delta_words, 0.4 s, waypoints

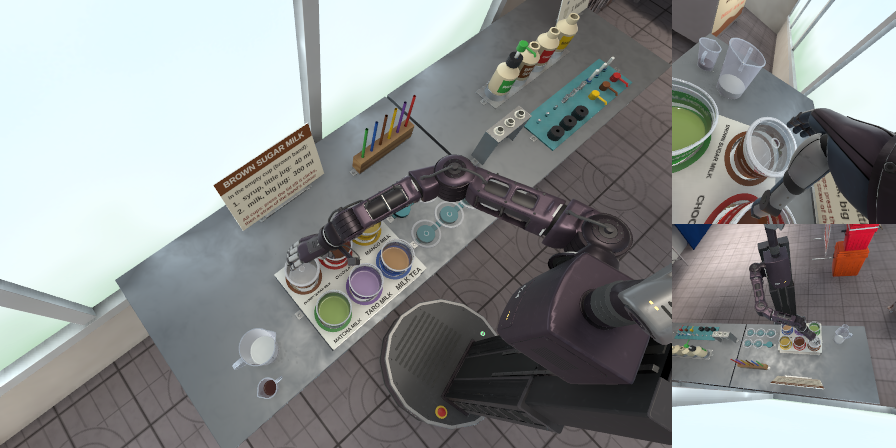R -46 1001 299, -1 100 1, -96 0 -28, 81, tips 13 -16 100, 18 95 101, 3 96 102, -11 96 98, -24 93 82. Base. Camera 1186, 2 93 38, 100 -2 0

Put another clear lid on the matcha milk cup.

R right 86 up 4 away 34 tipnear 1 ccw 18t500497498i500503498m500503499r500503499l500503498 B500500500
